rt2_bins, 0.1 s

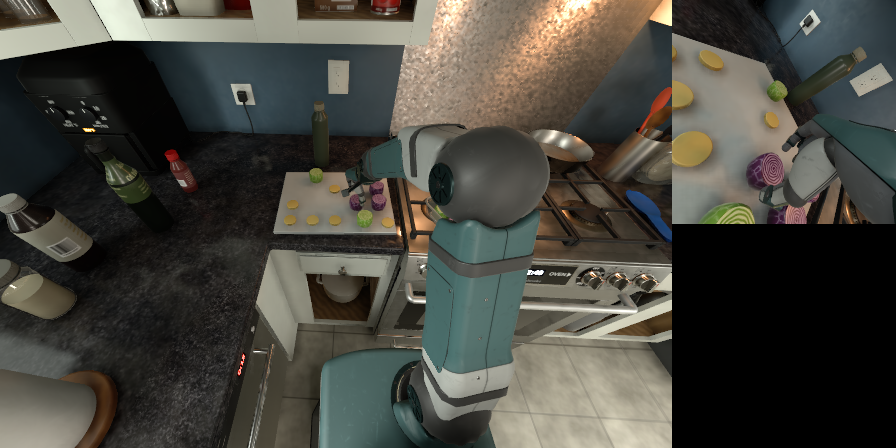R 613 106 976, 6 -14 -99, 93 37 0, 39, tips 15 9 124, 15 84 125, 6 43 74. Base. Head 0 50. Camera 17 173 1539, 64 0 -77, 0 -100 0

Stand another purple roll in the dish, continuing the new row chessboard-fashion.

0 128 128 123 128 128 128 151 128 128 128 128 128 128 128 128 128 128 128 128 128 128
